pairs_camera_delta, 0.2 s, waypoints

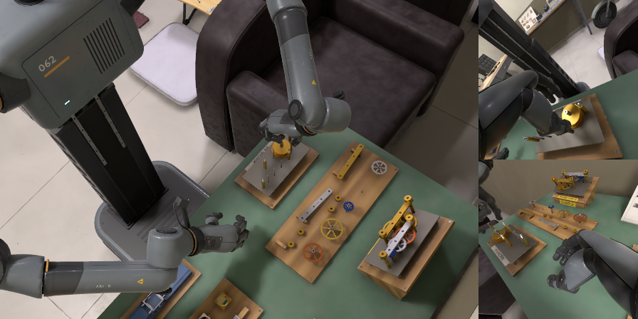R -27 147 1168, 12 -25 96, 96 29 -4, 30, tips 17 23 123, 26 70 125, 6 70 125, -15 71 121. L 112 -58 1224, 2 47 88, 90 38 -22, 48, tips 17 -14 124, 26 -78 125, 6 -78 125, -13 -40 66. Base. Camera 1158, -7 -47 -88

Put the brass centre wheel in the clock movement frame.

R: position x=+0 y=+0 z=+0 rotation rx=+0.0 ry=+0.0 rz=-0.1 grip=+1 thumb thumb_x=+0 thumb_y=+0 thumb_z=+0 index index_x=+0 index_y=+0 index_z=+0 middle middle_x=+0 middle_y=-1 middle_z=+0 ring ring_x=+0 ring_y=+0 ring_z=+0 | L: position x=+8 y=+7 z=-25 rotation rx=-0.2 ry=-4.0 rz=-6.7 grip=-23 thumb thumb_x=+0 thumb_y=-12 thumb_z=+0 index index_x=-1 index_y=+13 index_z=+0 middle middle_x=+0 middle_y=+13 middle_z=+0 ring ring_x=+0 ring_y=+0 ring_z=+0 | base forward=+0 left=+0 turn_left=+0.0
